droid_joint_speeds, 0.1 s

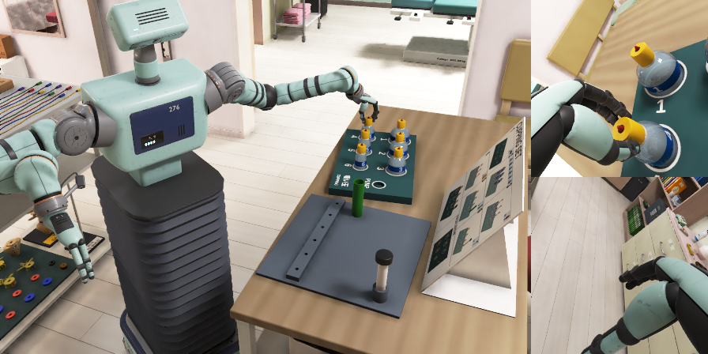R joints 14 87 10 126 100 -91 68, 428 -365 232, 0 0 -100, 100 0 0, 81, tips 13 -10 103, 18 89 104, 3 90 105. L joints -27 48 59 96 61 -95 69, 155 762 101, 2 4 -100, -16 -99 -4, 22, tips 11 -22 104, 21 -57 105, 6 -56 106. Torso joints 239. Base. Camera 1306 -507 925, -69 48 -53, 59 81 -3

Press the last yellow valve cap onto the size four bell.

[0.00, 0.00, 0.00, 0.00, 0.00, 0.00, 0.00, 0.00, 0.000, 0.000, 0.000, 0.000, 0.000, 0.000, 0.000, 0.000, 0.000, 0.00, 0.00, 0.00, 0.00, 0.00, 0.00, 0.00, 0.69, 0.000, 0.000, 0.000, 0.002, -0.014, -0.001, 0.000, -0.016, 0.000, 0.000, 0.000, 0.000, 0.00]
